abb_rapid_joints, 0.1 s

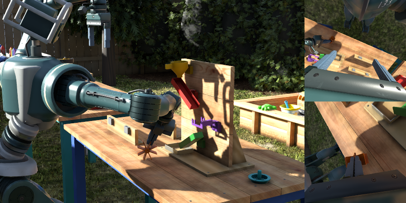R joints 77 78 -87 117 -67 63 -21, 371 -235 107, -2 56 -83, 79 -50 -36, 2. L joints 157 11 -108 84 -25 98 -113, 298 3 471, 0 1 -100, 0 100 1, 110. Torso joints 262. Base. Camera -635 -1580 594, 59 78 -19, 80 -60 -1
T_ROB_R: MoveAbsJ [77.1,77.5,-87.0,117.2,-67.3,63.5,-21.5], vmax, fine, tool0;
T_ROB_R: g_MoveTo 1.8;
T_ROB_L: MoveAbsJ [157.3,11.0,-108.0,84.1,-25.0,98.4,-113.3], vmax, fine, tool0;
T_ROB_L: g_MoveTo 110.0;
Set_torso [262.4];
Set_base [0.0,0.0,0.0];

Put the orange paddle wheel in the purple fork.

T_ROB_R: MoveAbsJ [81.5,79.1,-84.6,119.0,-72.3,65.7,-6.5], vmax, fine, tool0;
T_ROB_R: g_MoveTo 0.4;
Set_base [0.0,0.1,0.0];
